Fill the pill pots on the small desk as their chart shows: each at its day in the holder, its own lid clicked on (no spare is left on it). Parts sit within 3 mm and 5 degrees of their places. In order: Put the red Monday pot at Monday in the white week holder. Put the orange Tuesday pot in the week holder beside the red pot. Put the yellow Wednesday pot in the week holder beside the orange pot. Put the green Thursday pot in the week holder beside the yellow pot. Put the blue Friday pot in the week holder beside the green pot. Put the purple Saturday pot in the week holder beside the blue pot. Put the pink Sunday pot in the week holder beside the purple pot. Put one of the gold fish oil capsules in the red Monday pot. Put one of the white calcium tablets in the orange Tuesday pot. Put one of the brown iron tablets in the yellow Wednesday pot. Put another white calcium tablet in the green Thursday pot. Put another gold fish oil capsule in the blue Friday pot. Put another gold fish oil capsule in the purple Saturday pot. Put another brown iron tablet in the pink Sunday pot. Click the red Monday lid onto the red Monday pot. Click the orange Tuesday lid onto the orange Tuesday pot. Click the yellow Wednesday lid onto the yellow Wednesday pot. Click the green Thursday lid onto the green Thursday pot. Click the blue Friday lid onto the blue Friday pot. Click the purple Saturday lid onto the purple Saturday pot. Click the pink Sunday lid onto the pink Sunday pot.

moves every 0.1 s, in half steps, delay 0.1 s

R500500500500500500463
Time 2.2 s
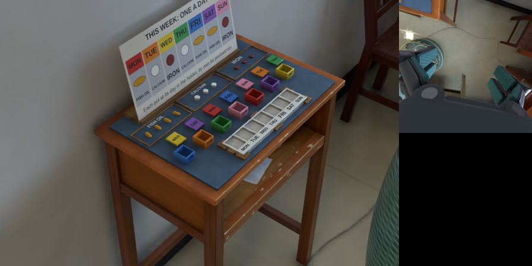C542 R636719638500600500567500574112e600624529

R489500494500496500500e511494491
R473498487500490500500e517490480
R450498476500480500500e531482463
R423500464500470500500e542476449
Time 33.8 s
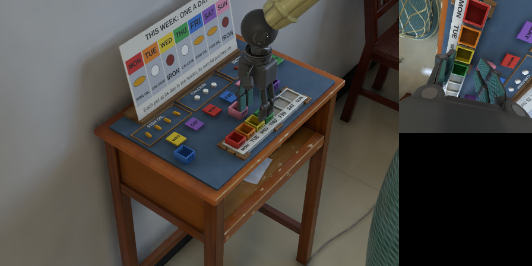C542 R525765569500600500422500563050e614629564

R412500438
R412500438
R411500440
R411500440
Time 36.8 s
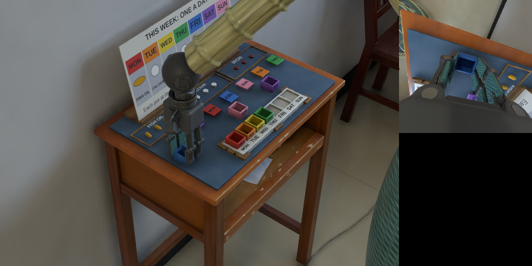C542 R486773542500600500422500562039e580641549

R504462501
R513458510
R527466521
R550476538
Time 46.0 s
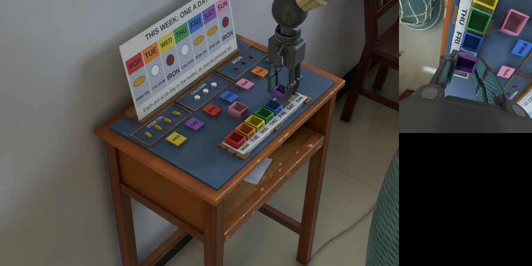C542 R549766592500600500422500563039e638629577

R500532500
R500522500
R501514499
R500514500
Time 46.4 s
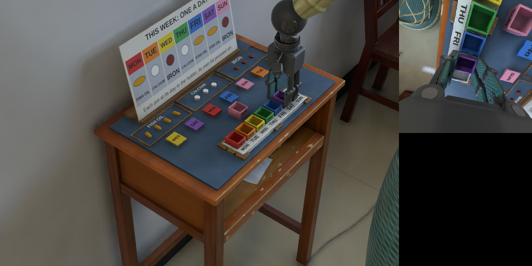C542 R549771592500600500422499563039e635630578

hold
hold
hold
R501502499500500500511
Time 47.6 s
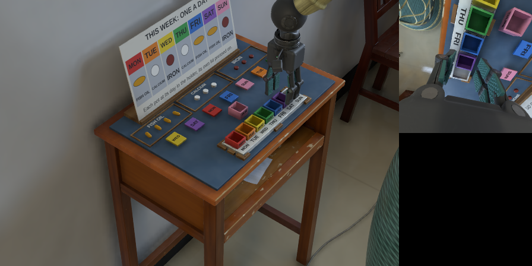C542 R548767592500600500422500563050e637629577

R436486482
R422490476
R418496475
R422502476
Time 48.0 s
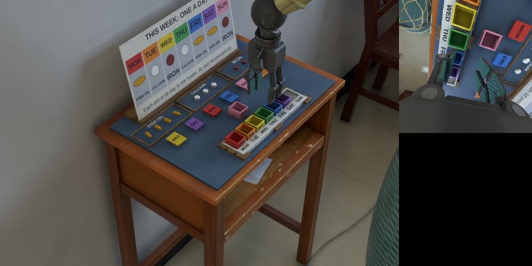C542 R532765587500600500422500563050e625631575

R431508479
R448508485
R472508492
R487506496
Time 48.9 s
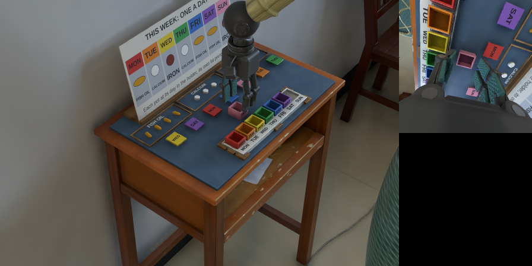C542 R520767584500600500422500563050e614634574

R500520500
R503538500
R500534500
R500516500
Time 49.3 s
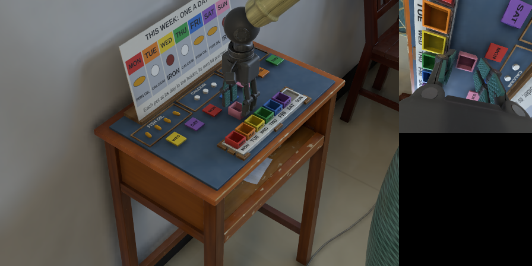C542 R520772584500600500422500563050e611635575

R501506499
hold
R500500500
R500498500500500500484
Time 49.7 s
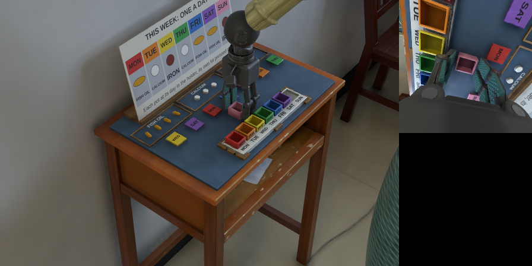C542 R520773584500600500422500563050e610636575

hold
hold
R500500500500500500492
hold
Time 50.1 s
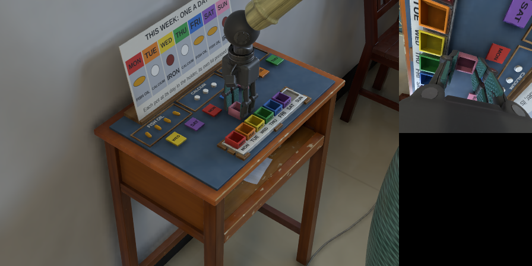C542 R520773584500600500422500563039e611636575

hold
R500480500
R503462500
R513458504
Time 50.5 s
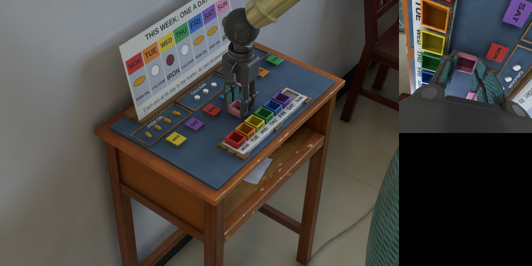C542 R520770584500600500422500563039e611635575

R530466513
R554476525
R575482535
R585490539
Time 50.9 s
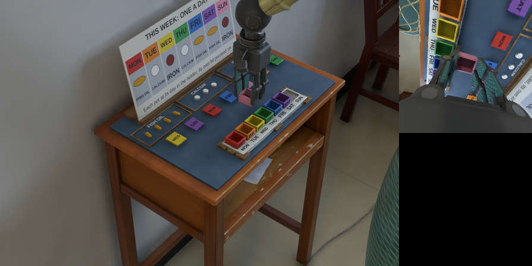C542 R532763589499600500422500563039e626631576

R585496539
R579500536
R571502531
R557506525
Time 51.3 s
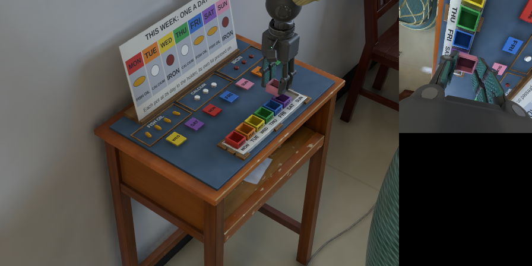C542 R549763597499600500422499563039e641630579

R540510520
R523508511
R511504506
R504502501
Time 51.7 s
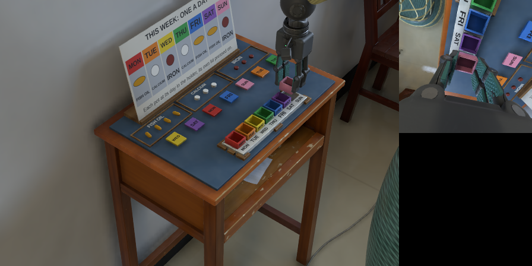C542 R555765600500600500422500563039e645630580

hold
R500500500
hold
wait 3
R500514500
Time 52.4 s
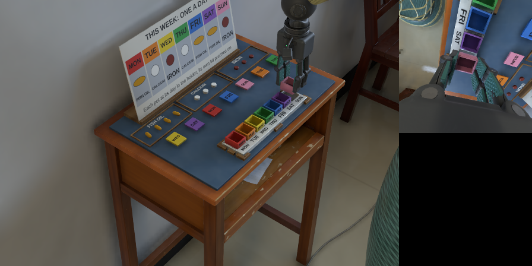C542 R555765600500600500422500563039e645630580

R501530499
R500532500
R500522500
R501514499
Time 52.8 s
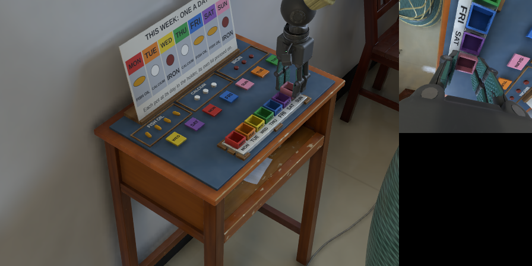C542 R555770601500600500422500563039e642631581

R500514500e493506507
Re497504506
hold
R499502499
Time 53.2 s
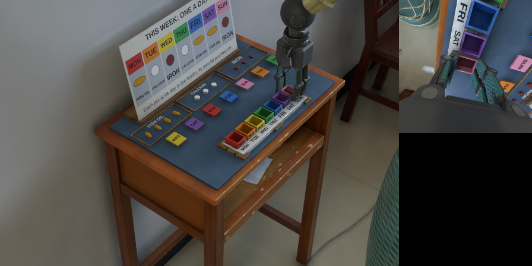C542 R555772601500600500422500563039e641632582

hold
R500500500
hold
hold
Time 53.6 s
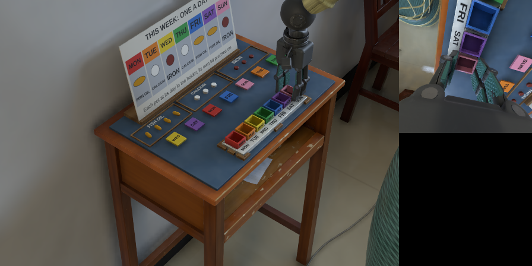C542 R555772601500600500422500563039e641632582

hold
R500500500500500500511
hold
hold
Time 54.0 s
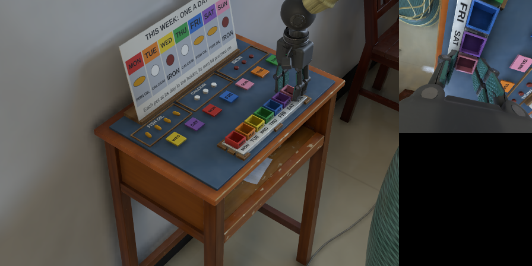C542 R555772601500600500422500563050e641632582

hold
R499498499
R499486499
R499470499500500500479
R489466494
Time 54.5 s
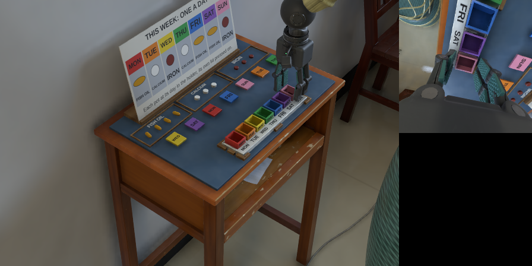C542 R555769601500600500422500563050e643631581

R474474492499498501500
R443484486494496503500
R416488479493494504500
R402494474493492504500
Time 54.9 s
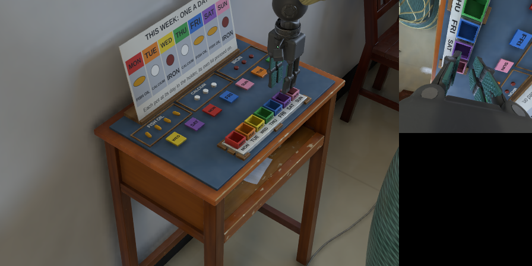C542 R544765598498600497421500561029e638632583

R398498472492492506500
R399500474492494506500
R399500474493494507500
R398500472493492507500
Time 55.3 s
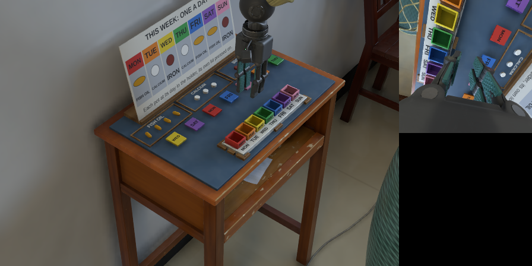C542 R522764592495599491417501556029e624638586

R398500472492492509500
R398502475490492507500
R399500474490494507500
R398500472493494507500
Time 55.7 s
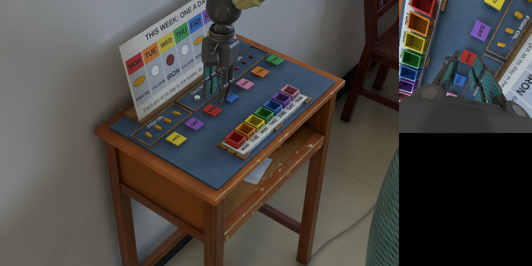C542 R500764586492598484414501552029e609647590

R398500472493494507500
R411512476492494506500
R428526482493494504500
R452526486496496504500
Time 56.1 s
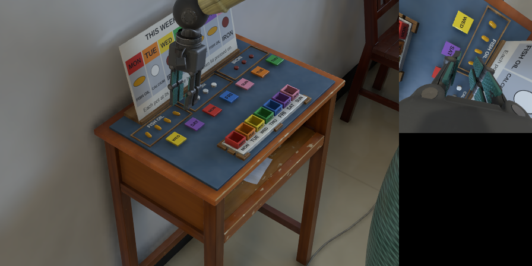C542 R483766581490597479412501548029e598654590

R476518493499498504500
R491508497
R497502500499500501500
hold
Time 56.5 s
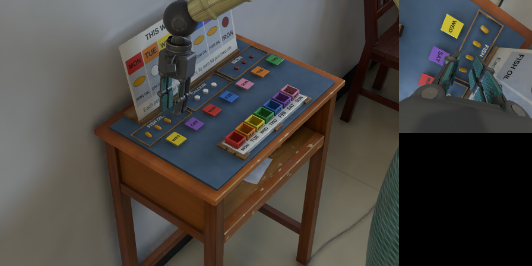C542 R478769580488597477411500546029e592659591

hold
hold
R501514501
R500528503500500500496
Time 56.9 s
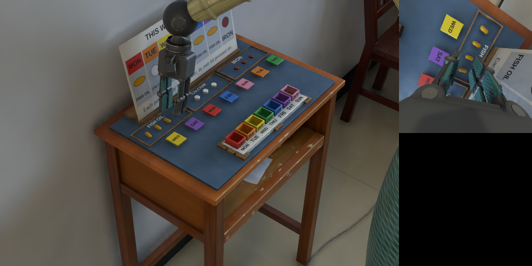C542 R478770580488597477411500546029e592660592

R499528501
R499516501
R500504500
hold
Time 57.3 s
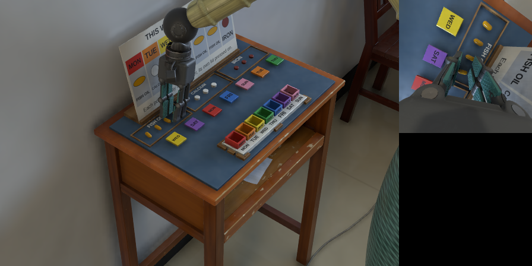C542 R478774580488597477411500546025e590661592

R500500500501500501494
hold
R501500499500500500496
hold
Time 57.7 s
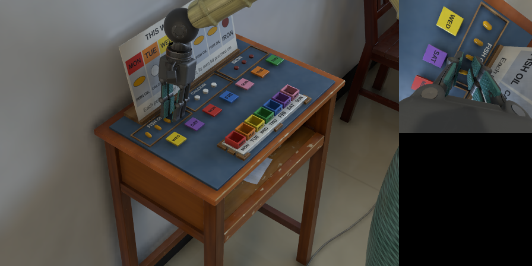C542 R478774580488597477411500546021e591661592

hold
R499484499
R501468499
R511458491500502500500
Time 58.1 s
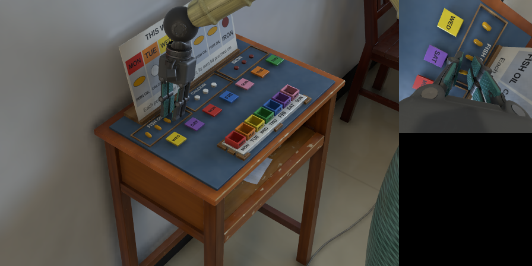C542 R478771580488597477411500546021e592660592

R524460479500506500500
R548464460500508500500
R570472443500510500500
R582484434500512500500
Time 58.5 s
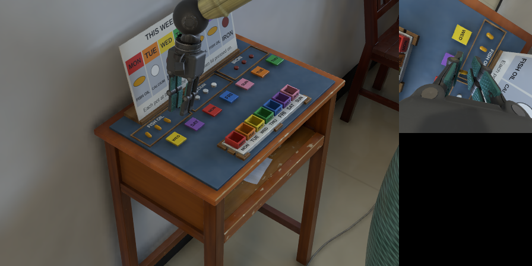C542 R487764572486597478414499552021e601649587

R583496433499512499500
R583500433499512499500
R582500434499512499500
R573508440500510497500
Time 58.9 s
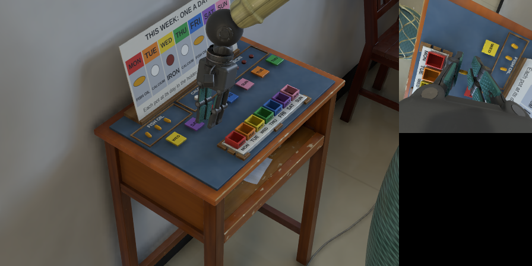C542 R505763558484596479420499559021e612638579

R559518452500508497500
R537520469
R518514484499502499500
R507508496
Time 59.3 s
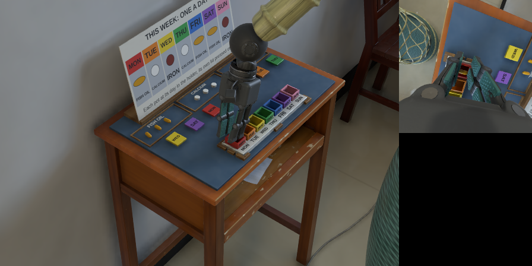C542 R514767550484597480422500563021e615634575

R501506499
hold
hold
hold
R500500500500500500510
